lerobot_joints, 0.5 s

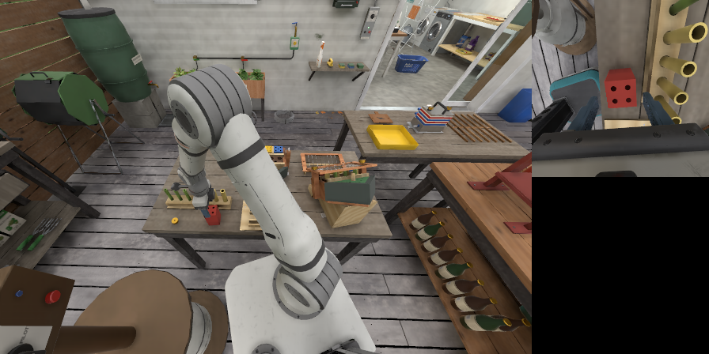R joints -33 32 119 0 30 -45, 445 246 126, 0 0 -100, 98 -22 0, 68. Torso joints 562. Base. Head -17 50. Camera -3 127 789, 62 -19 -76, -29 -96 0
{"j1.pos": -32.6, "j2.pos": 31.6, "j3.pos": 118.9, "j4.pos": 0.0, "j5.pos": 29.6, "j6.pos": -44.7, "grip.pos": 62, "t1.pos": 562.1, "forward.pos": 0.0, "left.pos": 0.0, "turn_left.pos": 0.0, "pan.pos": -17.1, "tilt.pos": 49.7}

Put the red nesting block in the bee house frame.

{"j1.pos": -32.5, "j2.pos": 33.2, "j3.pos": 118.9, "j4.pos": 0.3, "j5.pos": 27.9, "j6.pos": -45.0, "grip.pos": 62, "t1.pos": 562.1, "forward.pos": 0.1, "left.pos": 0.0, "turn_left.pos": 0.0, "pan.pos": -17.1, "tilt.pos": 49.7}
